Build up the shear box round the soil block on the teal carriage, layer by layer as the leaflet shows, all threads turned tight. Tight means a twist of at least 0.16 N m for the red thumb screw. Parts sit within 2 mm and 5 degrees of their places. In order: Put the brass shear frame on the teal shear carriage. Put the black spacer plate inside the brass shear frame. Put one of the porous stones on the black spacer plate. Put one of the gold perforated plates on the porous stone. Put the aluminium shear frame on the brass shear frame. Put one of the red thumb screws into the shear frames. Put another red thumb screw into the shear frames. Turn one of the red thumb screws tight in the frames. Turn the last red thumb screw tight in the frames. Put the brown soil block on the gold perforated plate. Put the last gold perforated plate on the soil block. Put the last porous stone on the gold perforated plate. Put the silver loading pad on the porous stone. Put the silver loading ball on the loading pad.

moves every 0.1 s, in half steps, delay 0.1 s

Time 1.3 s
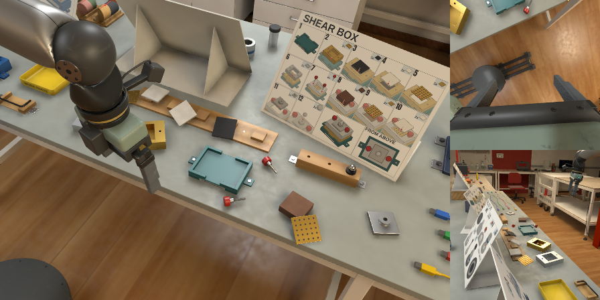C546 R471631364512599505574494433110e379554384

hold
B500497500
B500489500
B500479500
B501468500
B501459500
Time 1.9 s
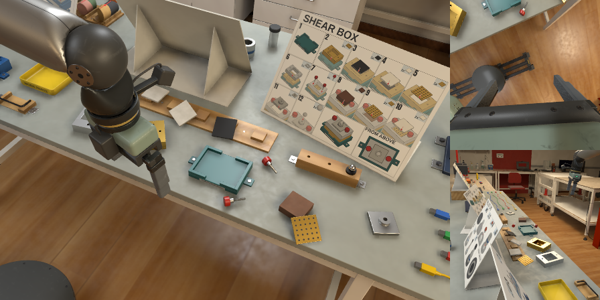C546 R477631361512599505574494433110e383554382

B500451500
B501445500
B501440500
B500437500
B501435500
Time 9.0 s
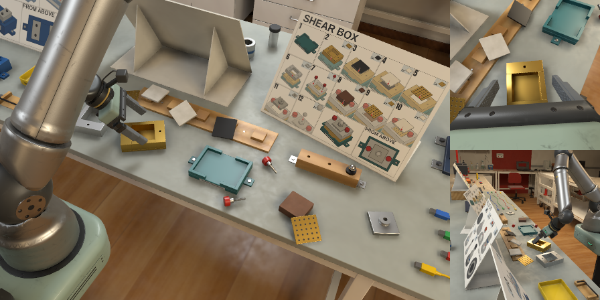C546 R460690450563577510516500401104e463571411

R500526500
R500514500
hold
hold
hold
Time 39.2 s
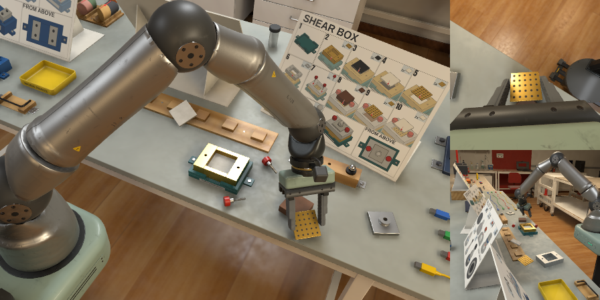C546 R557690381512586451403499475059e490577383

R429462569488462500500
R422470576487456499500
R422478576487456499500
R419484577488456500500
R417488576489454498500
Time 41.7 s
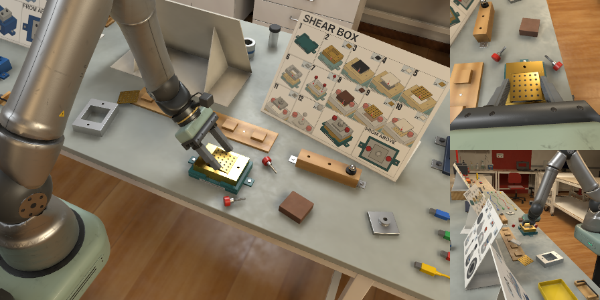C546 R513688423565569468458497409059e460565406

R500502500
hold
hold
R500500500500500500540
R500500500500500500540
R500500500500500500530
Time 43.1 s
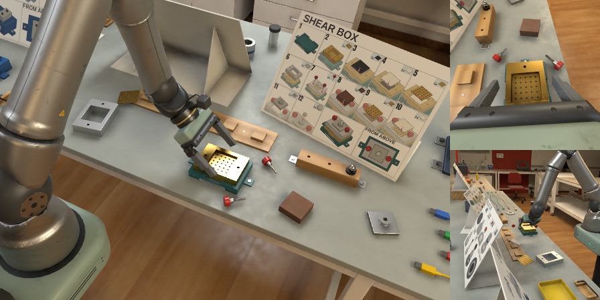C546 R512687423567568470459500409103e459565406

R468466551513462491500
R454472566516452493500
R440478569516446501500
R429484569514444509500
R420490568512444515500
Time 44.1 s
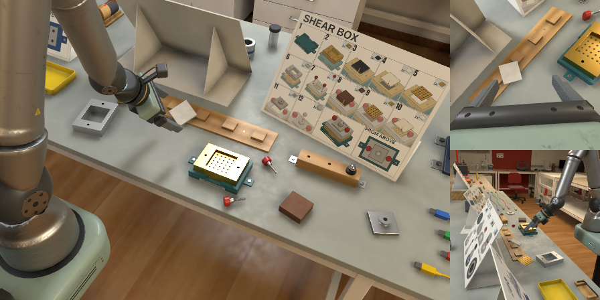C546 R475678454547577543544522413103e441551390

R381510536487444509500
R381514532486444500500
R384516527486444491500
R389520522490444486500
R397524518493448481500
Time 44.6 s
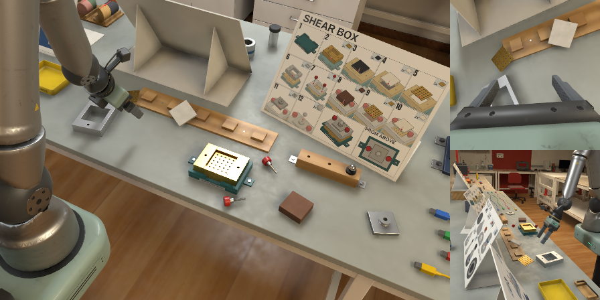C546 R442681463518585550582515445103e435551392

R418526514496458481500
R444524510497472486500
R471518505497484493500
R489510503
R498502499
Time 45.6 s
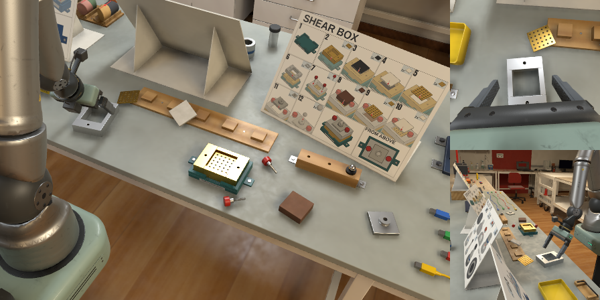C546 R423689467512585551597500477103e431556405

R502532504
R500518500
R500506500
hold
hold
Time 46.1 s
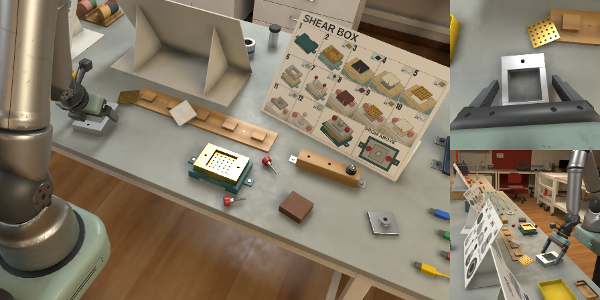C546 R424696468512585551597500477103e435562413

R500500500500500500460
R500500500500500500460
R500500500500500500460
R500500500500500500490
R500500500500500500490
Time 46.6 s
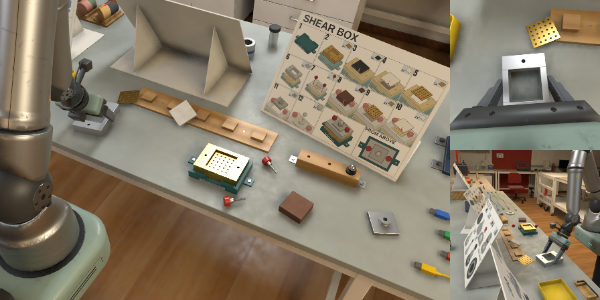C546 R424696468512585551597500477084e435562413

R500500500500500500490
R503496499500502500500
R511482497500506500500
R525464494498514499500
R555458485497530498500
R579458476497546498500
R596464468497556498500
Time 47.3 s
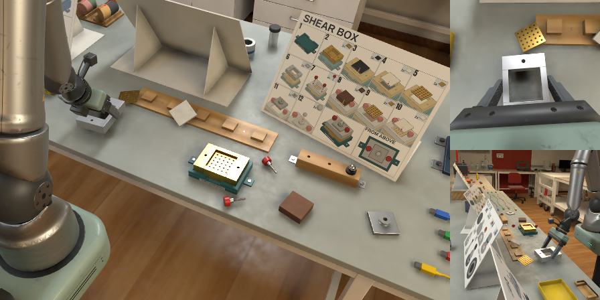C546 R430690466519586548593499464084e432557405

R603470463497560498500
R604476459498560496500
R605478453496562495500
R603482449496562495500
R601484445499562494500
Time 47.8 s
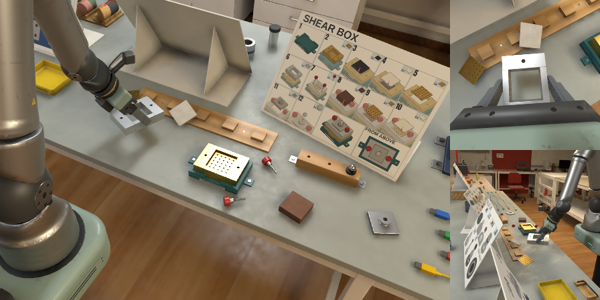C546 R458683456543586527559495420084e431553397

R598486441501564494500
R595490442501564494500
R592494440502564497500
R589496438504564498500
R580500440506560499500
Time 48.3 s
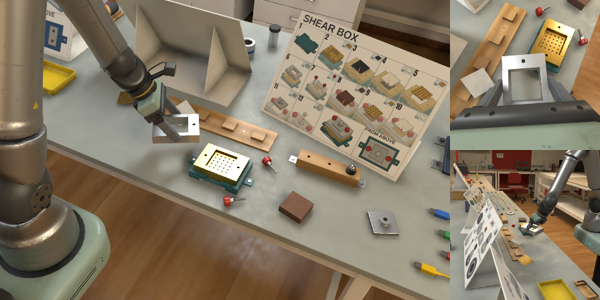C546 R488680438553584494495495400084e440554398

R569506446507552500500
R548512461506538499500
R528514478503524499500
R514510490500512500500
hold
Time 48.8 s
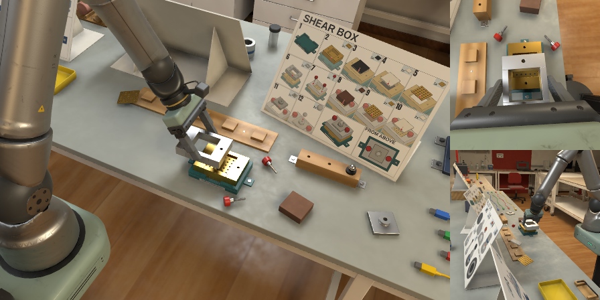C546 R502683428548585478459500409084e446557400

hold
hold
R513498494
R526500488
R533500485
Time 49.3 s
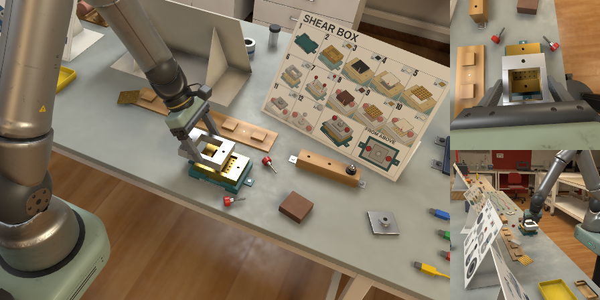C546 R504683427548585477458499409084e447557401

R531500484501500498500
R527502486
R522506490
R513506494
R504506498
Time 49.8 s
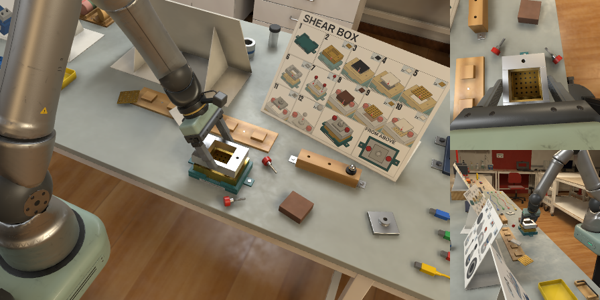C546 R512685423548585478458500409084e451559401

R498506499
R497506501
hold
hold
R500498500
hold
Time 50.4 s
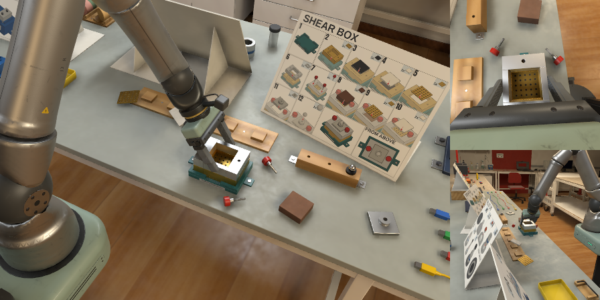C546 R512686423548585478458500409084e451559402

hold
hold
R500500500500500500514
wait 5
R500492500
R502474501500502500500
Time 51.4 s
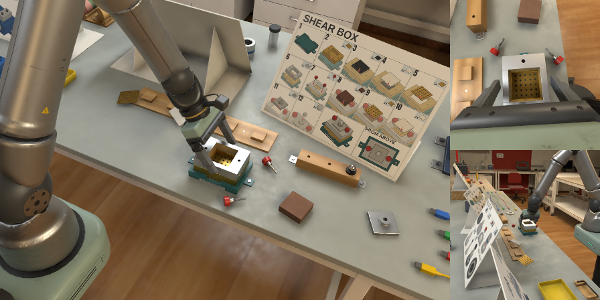C546 R512686423548585478458500409098e451559402

R516460505498508496500
R545454512492524490500
R571458519490538486500
R586472521488548485500
R584486520486552484500
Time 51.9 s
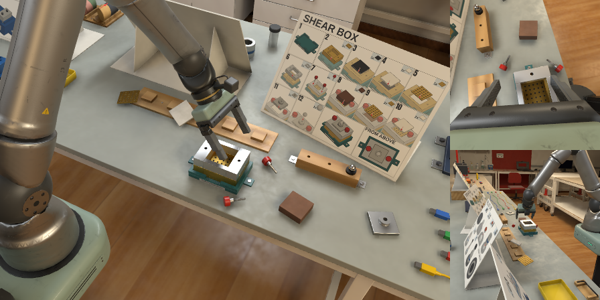C546 R524675426548579463439499421098e456563406

R575498519487550487500
R560508514492544490500
R541516509494530494500
R523518505498516496500
R509510501499506497500
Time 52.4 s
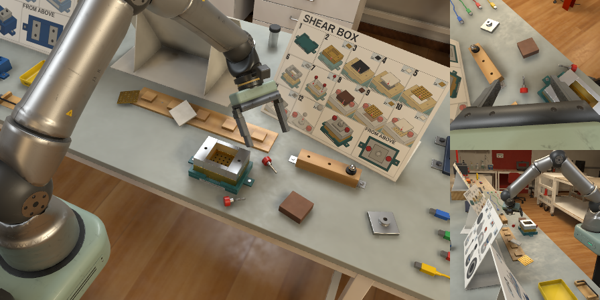C546 R540676430535571440414499449098e467578417

hold
hold
hold
R500500500500500500460
R499500502500500500460
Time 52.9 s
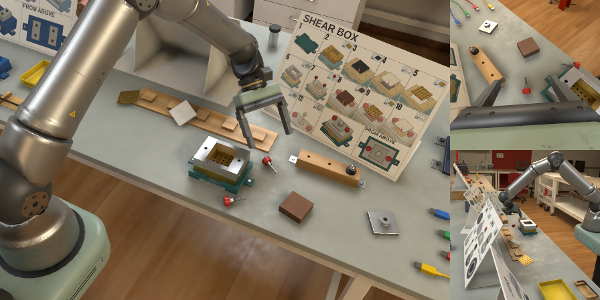C546 R541678430534571438413500452098e468580419

R500500500500500500460
R500500500500500500483
hold
hold
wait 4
R500508500
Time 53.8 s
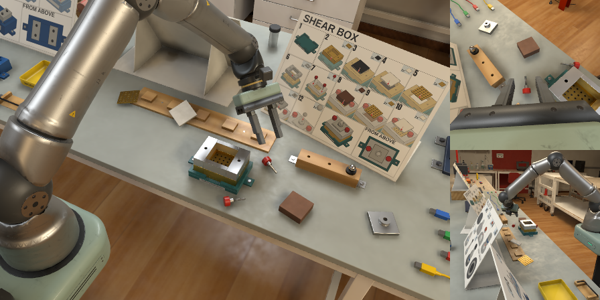C546 R541678430534571438412500452040e468580419

R500526500
R502542501500498500500
R502550501
R500552500500498500500
R500552500
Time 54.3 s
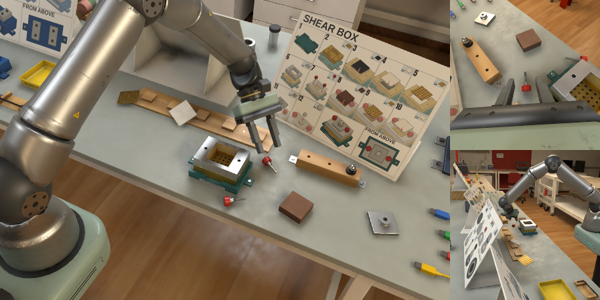C546 R541687430535571439413500451040e470585421

R500548500500498500500
R502538501
R500528500
R500514500
hold
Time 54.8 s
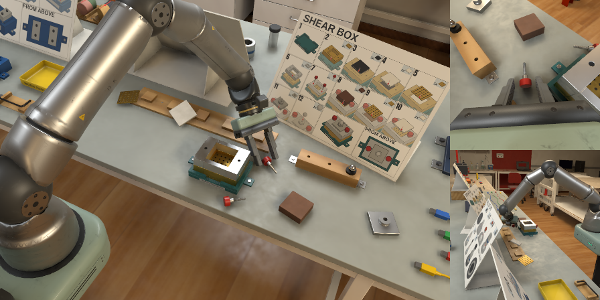C546 R541698430535571439413500450040e472592425

hold
R498500499500500500460
hold
hold
hold
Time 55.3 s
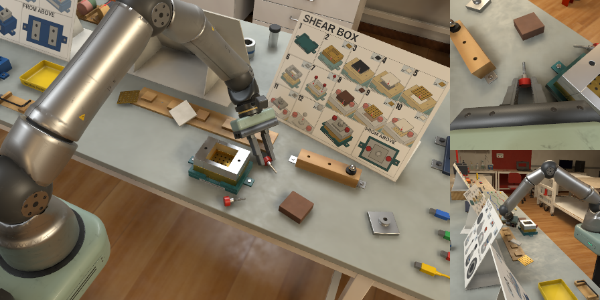C546 R541698430536571439413500450022e472592425

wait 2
R500498500
R503480499503500499500
R504460498506500494500
R507452493521502485500
R512458489538504474500
R512464484549506471500
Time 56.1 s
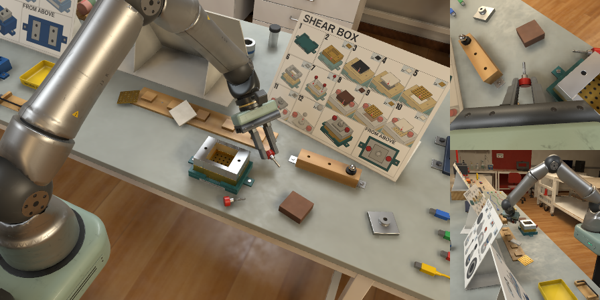C546 R542690429541574447414514452022e469584421

R510468485555504473500
R504472486556504478500
R500474488557504484500
R494476491560504491500
R486476491560502498500
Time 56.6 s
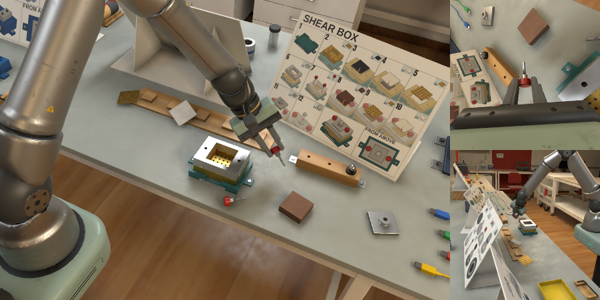C546 R544682425556582488419552475022e458567409

R479478492560502507500
R474480493558502513500
R472478492556502516500e518468407
R467478493553500521500e518476415
R459480493548498528500e517482428
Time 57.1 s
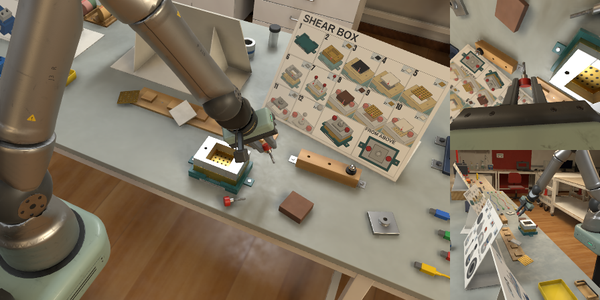C546 R537675423548581532413549507022e456556391

R456482491546498536500e515490443
R453486492543498541500
R453488489538498541500
R461494490530498535500
R474502493519496526500
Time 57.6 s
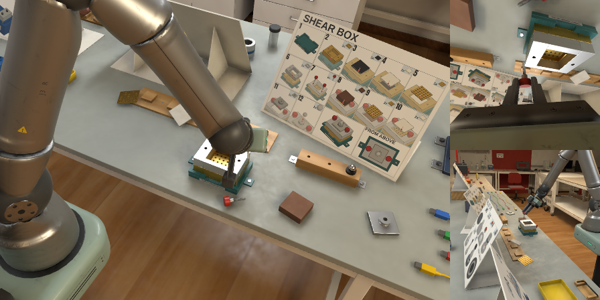C546 R523671420519573566402507519022e461554376

R485504498509498515500
R496502500504500505500
hold
R502502501
hold
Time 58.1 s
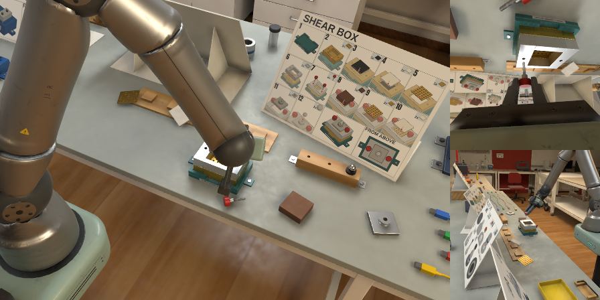C546 R521671420513571570402500519022e463555376

R500502500
R500506500
R502510501
R502512501
R500512500
R500512500
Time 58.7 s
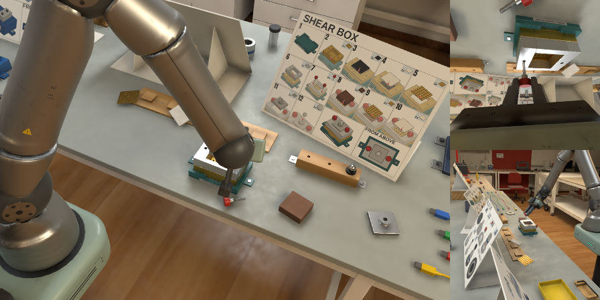C546 R522674420513571569402500519022e465556377

R500512500
R500510500
R500510500
R500512500
R500512500
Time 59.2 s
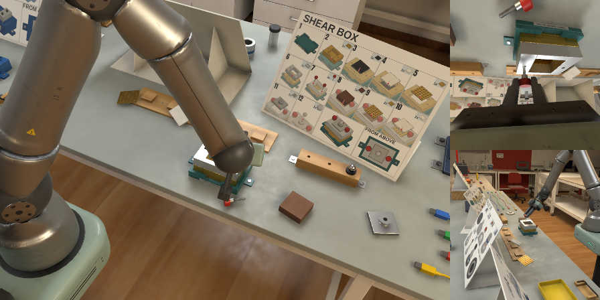C546 R522676420513571569402500519022e467558378

R500510500
R500510500
R500510500
R498508499
R500502500500500500500
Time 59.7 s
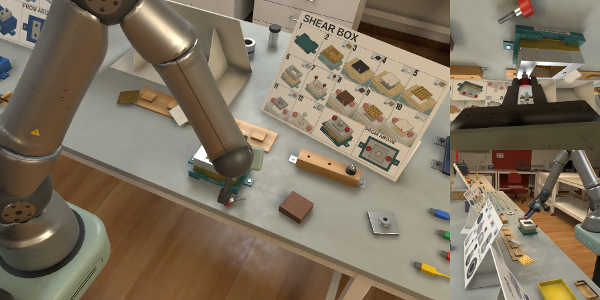C546 R521679420513570570402500519023e470559379

hold
hold
R500502500500500500521
hold
hold
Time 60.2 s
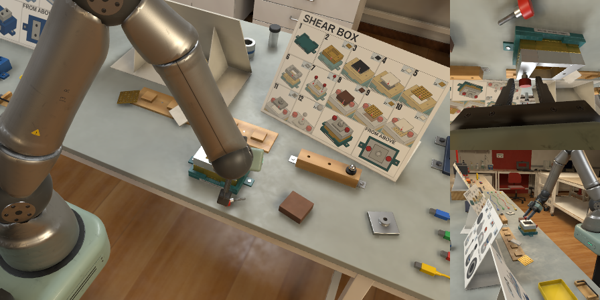C546 R521680420513570570402500519043e470559379

hold
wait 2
R500488496
R500466486
R494438475500498500500
R493412470499496497500
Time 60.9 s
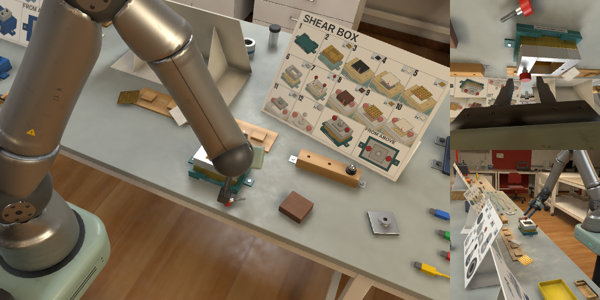C546 R521674418513570570402500518043e467557377

R491412469492486486500
R490434470480470468500
R492464476473458457500
R492490479469454455500
R493506481468452454500
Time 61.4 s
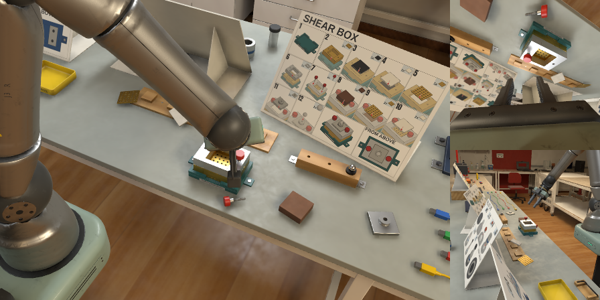C546 R519657410516577562404527491043e447548368

R493514484467450455500
R495520485466450457500
R497524486463450461500
R495526485462450462500
R495528485461450464500
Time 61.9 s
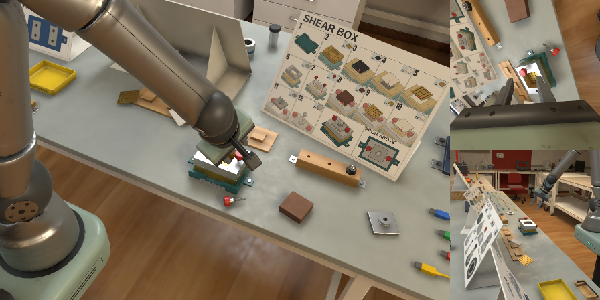C546 R517662405524587544439549437043e441547367

R498532485459448467500
R498536485457448471500
R497540486457448475500
R497546486456446477500
R495560485457450482500
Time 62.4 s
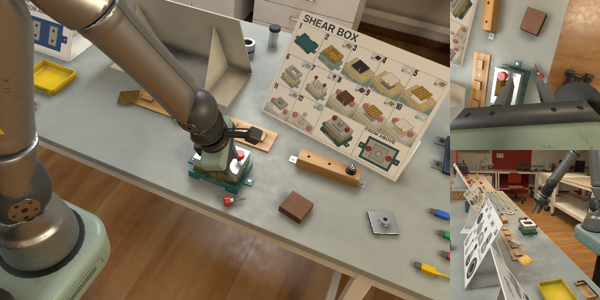C546 R516672401534592522494526404043e443547370

R495574485461458490500
R496574488471472494500
R497560493
R497536498e545516495
R501514498e522506490
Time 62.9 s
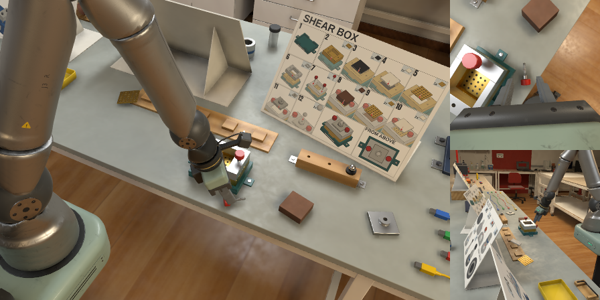C546 R515690398537593508522500402043e458554381

R500502500500500500500e505502496
hold
hold
hold
R500518500500500500497
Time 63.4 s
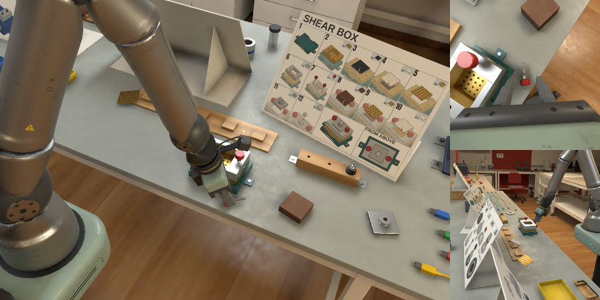C546 R515691398537593508522500402043e459554380

R499536502
R500538500e551522482
R499528502
R500516500
hold
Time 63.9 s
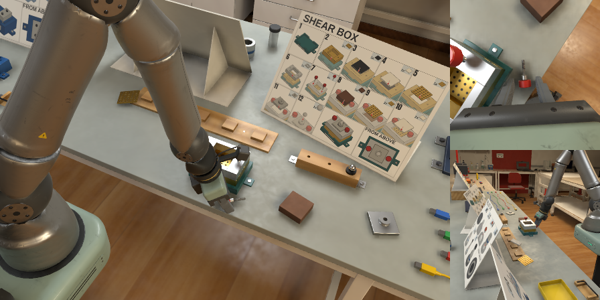C546 R515699398537593508522500402040e469559378

hold
hold
R500500500500498500460
hold
hold
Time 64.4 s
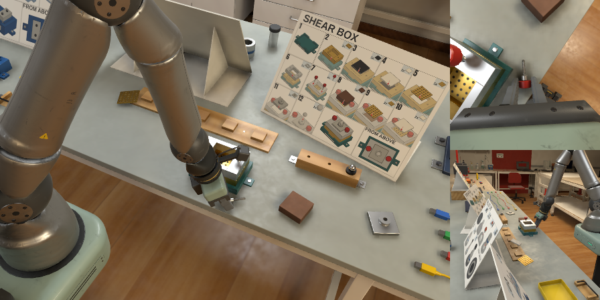C546 R515699398537593508523500403022e469559378

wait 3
R500496500
R500476500
R498454499502504501500
R492438505510514506500
R489430514520526510500
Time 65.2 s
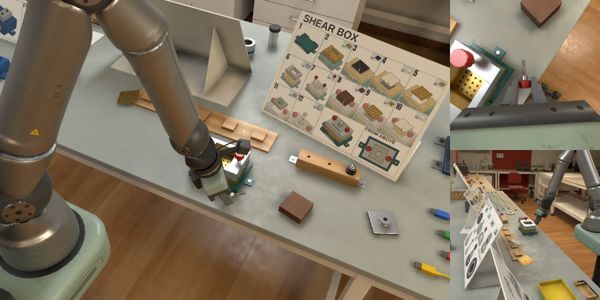C546 R515692398536593509520502402022e463555378

R482442524532536517500
R476460530540540523500
R476472530542540527500
R476476535544540532500e499494468
R478480536543538534500
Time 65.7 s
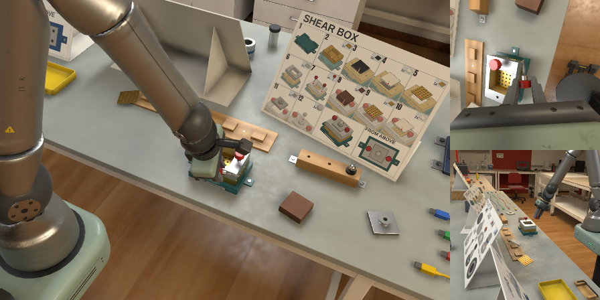C546 R509679406524592530481535408022e448549374

R479482534540534537500
R479482537541530540500
R482482536539530543500
R485482535536530544500
R485482535535528546500
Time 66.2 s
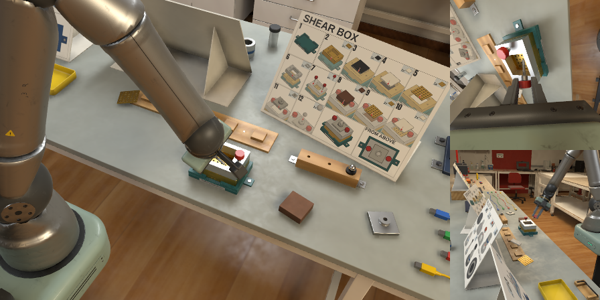C546 R503673416505580559438549438022e452550371

R488482535536526548500e544516497
R490482534533526549500
R494484532532528551500
R494486532532528551500
R499492528530526547500
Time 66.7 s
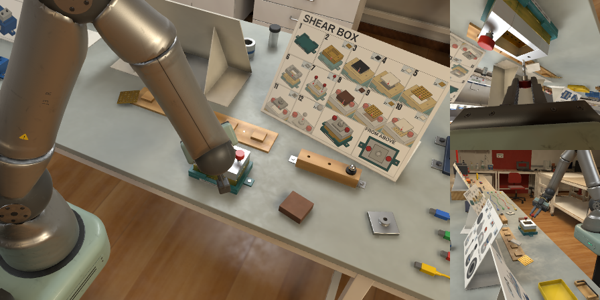C546 R501668425491556582407525473022e463555371

R502500523526526542500
R502514515519520531500
R500524507511510516500
R501520503506504506500
hold
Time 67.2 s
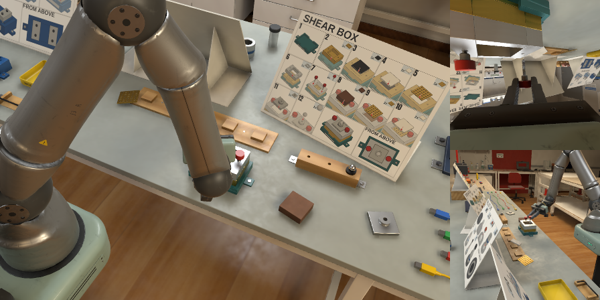C546 R501671430493537592400500492022e477562373

hold
hold
hold
R500504500
R500508500499500502500
R500510500
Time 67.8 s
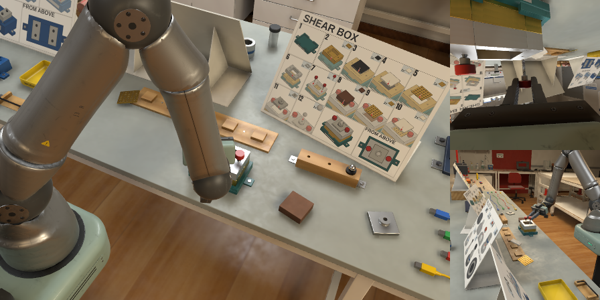C546 R501672430493537592400500492022e478564373

R500510500
R500512500
R500512500
R500510500
R500510500
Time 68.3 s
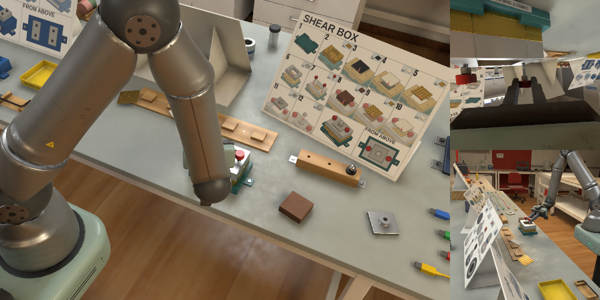C546 R501675430493538592400499492022e481566374

R500512500
R500512500
R500510500
R500510500
R500510500
